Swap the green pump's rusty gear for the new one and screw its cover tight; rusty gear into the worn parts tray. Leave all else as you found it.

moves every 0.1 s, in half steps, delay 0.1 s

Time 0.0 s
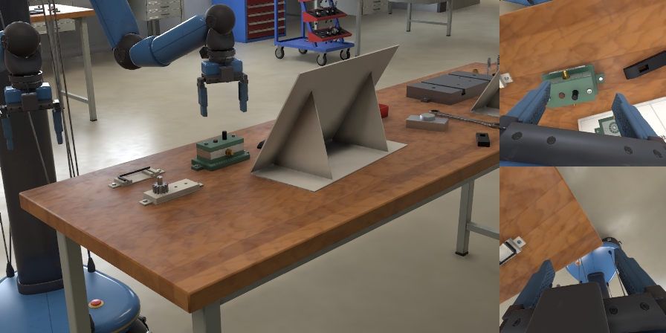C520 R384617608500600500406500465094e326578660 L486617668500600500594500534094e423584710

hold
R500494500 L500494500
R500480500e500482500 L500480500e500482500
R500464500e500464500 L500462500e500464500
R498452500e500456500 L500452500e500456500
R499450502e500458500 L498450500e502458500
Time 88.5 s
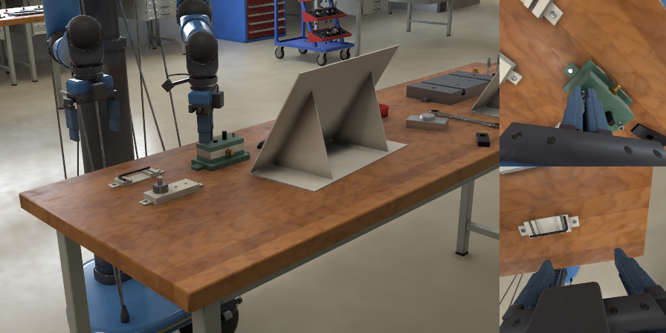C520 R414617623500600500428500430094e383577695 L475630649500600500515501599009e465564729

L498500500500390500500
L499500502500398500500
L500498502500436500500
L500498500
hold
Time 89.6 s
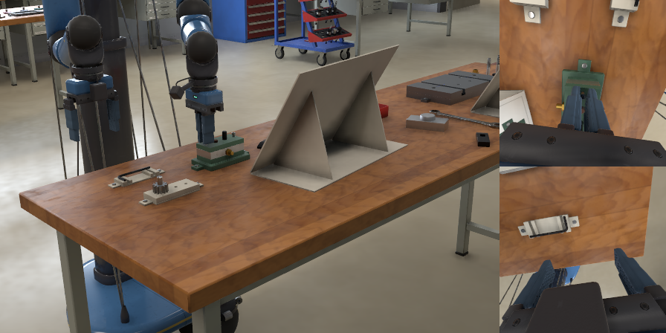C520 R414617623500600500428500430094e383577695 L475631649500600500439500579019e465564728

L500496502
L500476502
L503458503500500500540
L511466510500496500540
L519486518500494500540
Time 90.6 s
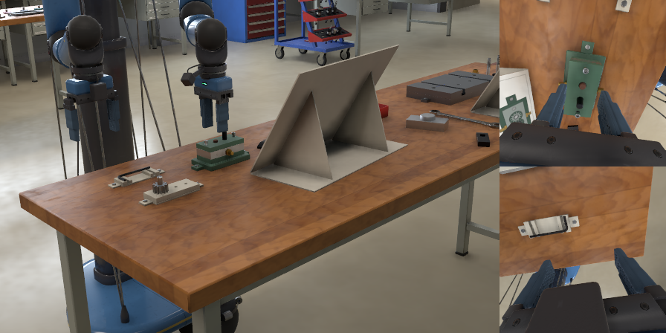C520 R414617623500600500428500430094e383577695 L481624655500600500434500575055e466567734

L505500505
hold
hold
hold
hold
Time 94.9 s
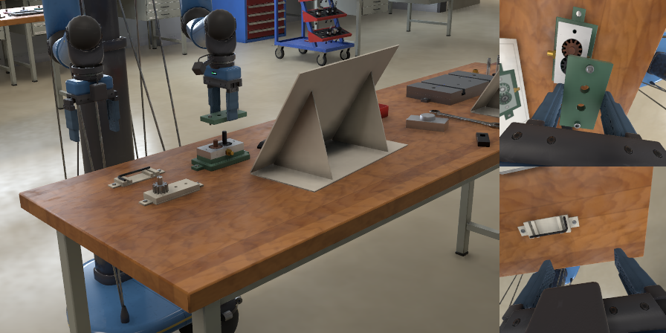C520 R414617623500600500428500430094e383577695 L487621675500600499432500574056e465575754

L520500604
L519504598
L515522581
L512544559
L507560531
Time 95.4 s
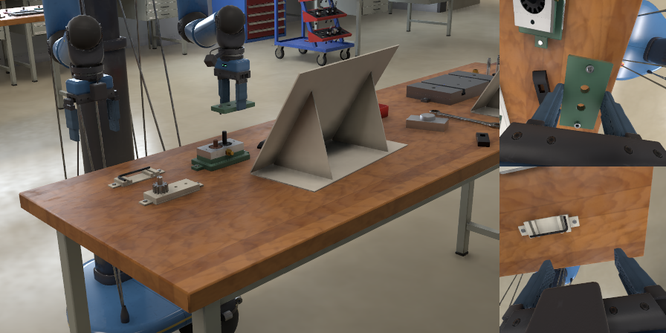C520 R414617623500600500428500430094e383577695 L491624700500600500432500574056e459578774

L502560510
L500538500
hold
hold
hold
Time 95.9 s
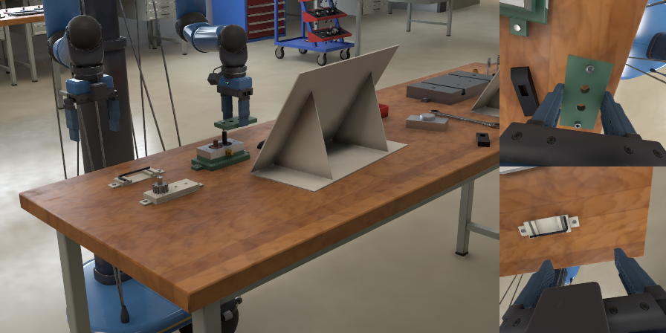C520 R414617623500600500428500430094e383577695 L492635703500600500432500574056e458578775

hold
hold
hold
L500522500
L500544500
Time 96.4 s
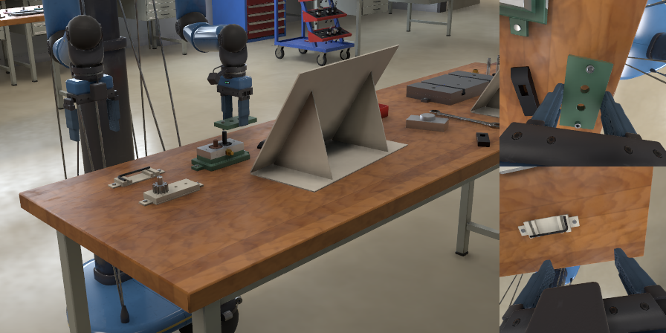C520 R414617623500600500428500430094e383577695 L492636703500600500432500574056e458578775

L500542500
L500530500
L500524500
L500520500
L500510500
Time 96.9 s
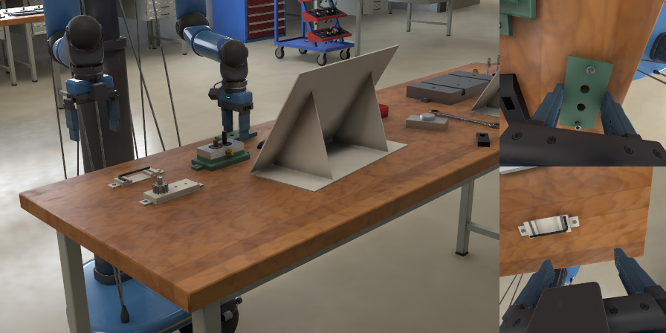C520 R414617623500600500428500430094e383577695 L492646703500600500432500574056e459578775

hold
hold
L498502500500500500514
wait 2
L500502500
hold
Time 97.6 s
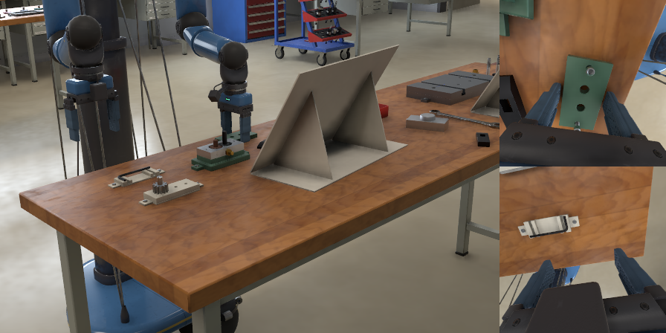C520 R414617623500600500428500430094e383577695 L492646703500600500432500574070e459578775

hold
L500482500
L500450500
L500424500
L500410498
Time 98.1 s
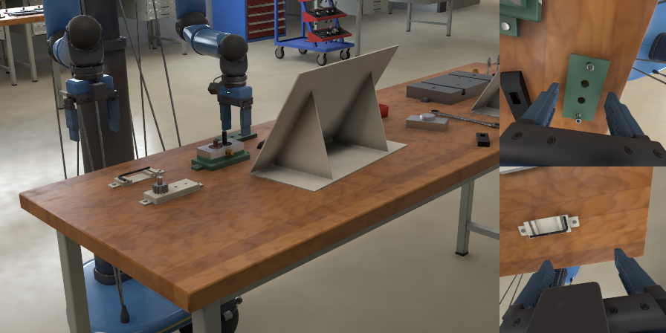C520 R414617623500600500428500430094e383577695 L492639703500600500432500574070e459578775

L493420479500500500460
L486448450
L482472424
L478488406
L476496399
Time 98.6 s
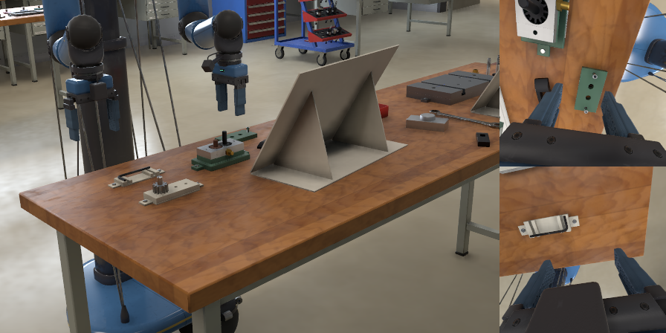C520 R414617623500600500428500430094e383577695 L489624690501600500432500574053e462577767

L474498399
L474496399
L474496399
L477500411
L482508430
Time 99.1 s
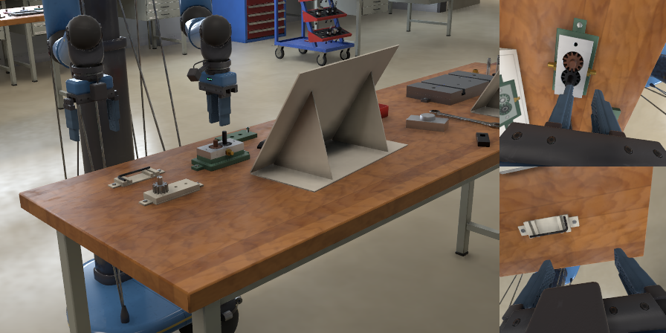C520 R414617623500600500428500430094e383577695 L482623662500600500432500574030e466571743

L490510457
L498506482
hold
hold
hold
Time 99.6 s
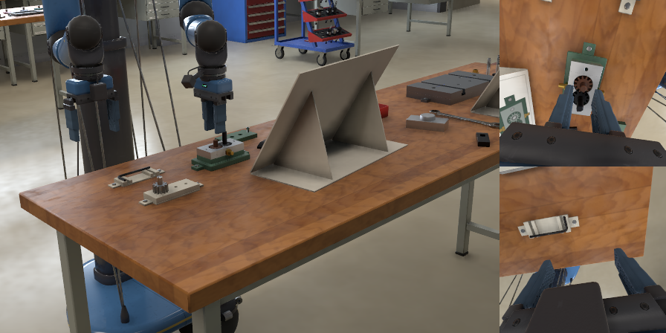C520 R414617623500600500428500430094e383577695 L481625654500600500432500574030e466566733

hold
L500524500
L500548502
L500548502
L500532502
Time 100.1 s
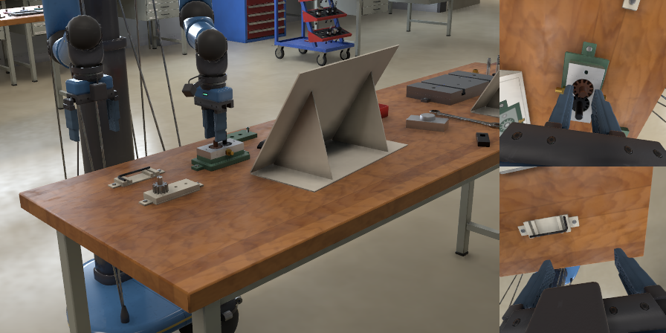C520 R414617623500600500428500430094e383577695 L481632655500600500432500574030e466566733

L500516500
hold
hold
L500498502500500500470
L500500502
hold
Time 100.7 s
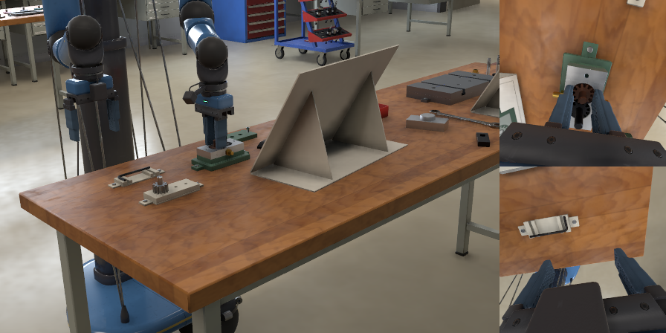C520 R414617623500600500428500430094e383577695 L481635655500600500432500574030e466566733

hold
hold
hold
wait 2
L500486500
L500472500
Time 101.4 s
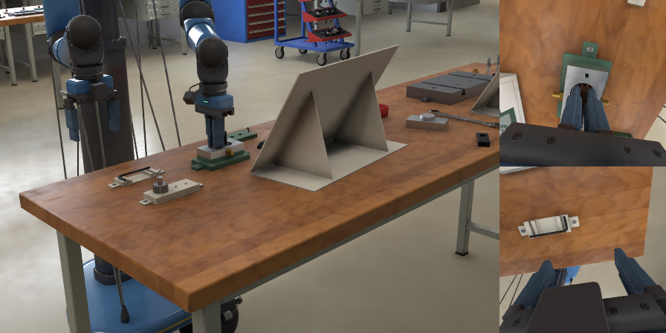C520 R414617623500600500428500430094e383577695 L481635655500600500432500574011e466566733

L498462500
L500452502
L505438505
L516430515
L539450536
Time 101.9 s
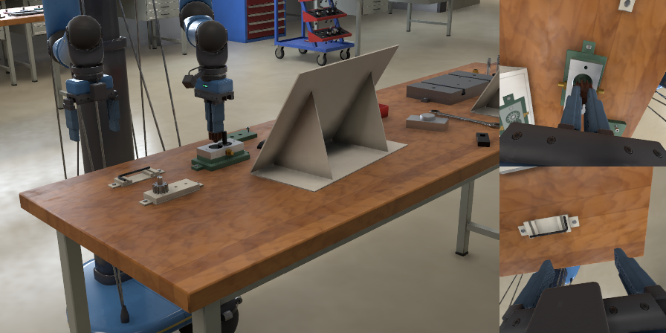C520 R414617623500600500428500430094e383577695 L481623655500600499432501574011e466567734

L563480559
L574498571
L577500575
L577500575
L576500573
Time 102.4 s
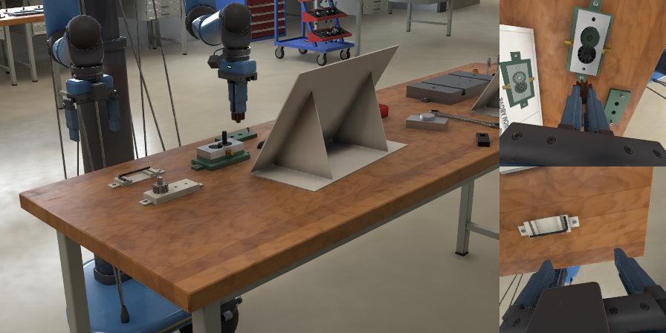C520 R414617623500600500428500430094e383577695 L497617671500600499432500574011e470571745

L576500571
L576498573
L576498573
L578500572
L577500575
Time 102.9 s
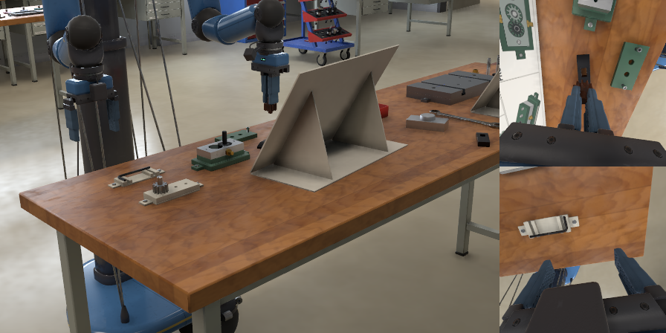C520 R414617623500600500428500430094e383577695 L520617693500600499432500574011e474574757

L576500573
L578498572
L578498572
L576498571
L576500573
